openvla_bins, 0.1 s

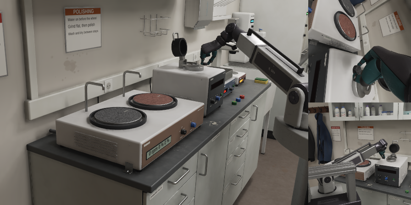R 283 -223 1954, -22 76 61, -93 2 -36, 9, tips 15 24 122, 16 64 122, 7 32 70, -8 29 64, -17 31 57. Camera 661, 3 -95 -30

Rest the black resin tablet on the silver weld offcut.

120 120 142 129 143 131 0 128 128 128 128 128 128 128 128 128 128 128 128 128 128 128
